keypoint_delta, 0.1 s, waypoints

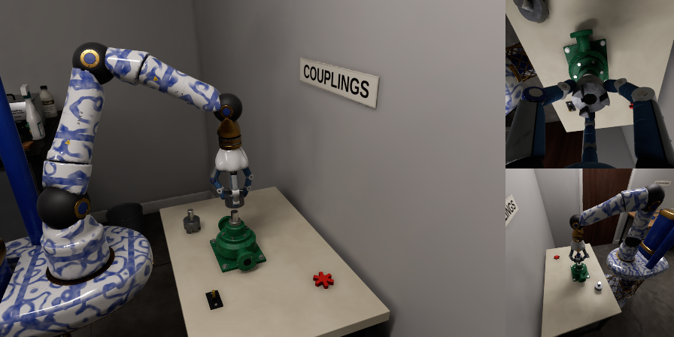R -69 479 880, 1 100 0, 94 -1 -35, 48, tips 0 -31 147, 27 16 146, -29 17 146. Base. Camera 1482, -1 41 91, 100 3 0

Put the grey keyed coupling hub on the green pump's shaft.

R494501492513500496485501503t500514495i485491494m517490493 B501501500
